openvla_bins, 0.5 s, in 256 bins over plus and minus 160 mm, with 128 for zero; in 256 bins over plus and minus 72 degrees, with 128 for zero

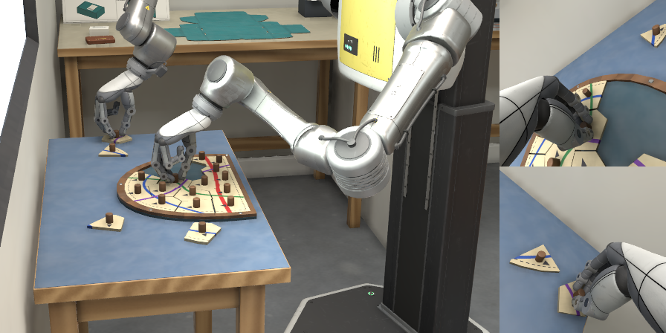R -323 -86 2011, -1 93 36, -96 9 -25, 7, tips 16 37 134, 25 60 135, 7 60 135, -11 44 69. L -154 16 1740, -1 93 37, 97 -8 24, 6, tips 17 -39 134, 26 -61 135, 7 -63 135, -11 -46 64. Base. Camera 679, 1 -93 -36

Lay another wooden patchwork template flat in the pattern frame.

128 128 128 128 128 128 0 128 129 128 128 127 128 128 127 128 128 129 125 128 128 128 128 128 128 17 129 131 130 129 126 128 128 125 129 128 128 128 128 128 128
